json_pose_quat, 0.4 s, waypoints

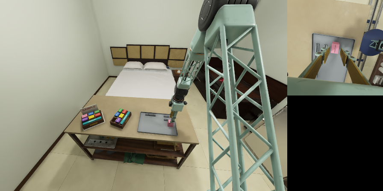R 684 -7 917, 0 2 -100, -100 2 0, 49. Camera 66 217 1665, 79 7 -61, 8 -100 0
{"arm": {"position": [0.684, -0.007, 0.917], "rotation": [0.007, -0.699, 0.715, 0.007], "gripper": 0.049}}

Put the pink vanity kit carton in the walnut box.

{"arm": {"position": [0.685, -0.007, 0.889], "rotation": [0.002, -0.697, 0.717, 0.000]}}
